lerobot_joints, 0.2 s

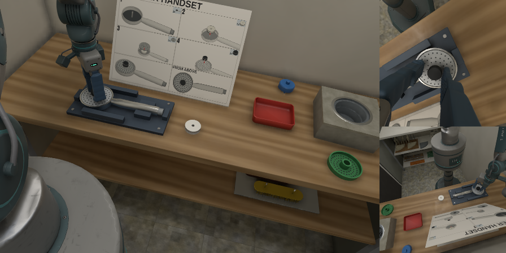R joints -1 45 111 0 24 59, 535 5 52, -1 0 -100, 85 53 -1, 41. Torso joints 266. Base. Camera -133 -234 642, 67 -7 -74, -1 -100 9
{"j1.pos": -0.6, "j2.pos": 45.4, "j3.pos": 110.9, "j4.pos": -0.1, "j5.pos": 24.1, "j6.pos": 58.6, "grip.pos": 46, "t1.pos": 266.3, "forward.pos": 0.0, "left.pos": 0.0, "turn_left.pos": 0.0}

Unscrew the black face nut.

{"j1.pos": 0.3, "j2.pos": 45.4, "j3.pos": 110.6, "j4.pos": -0.2, "j5.pos": 24.0, "j6.pos": 87.7, "grip.pos": 46, "t1.pos": 266.3, "forward.pos": 0.2, "left.pos": -0.2, "turn_left.pos": 0.0}
